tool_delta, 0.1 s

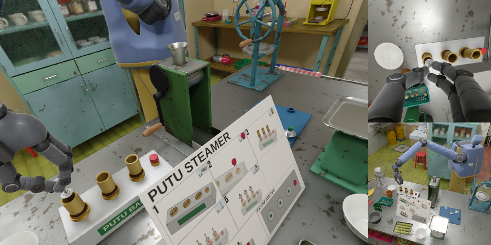R -315 315 255, 5 100 7, 86 -8 50, 0, tips 0 -11 176, 15 13 178, -15 5 176. Base. Camera 529, -6 59 80, 99 11 0

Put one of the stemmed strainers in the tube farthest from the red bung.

R500499505t500505498i500491496m500500499 B500500500
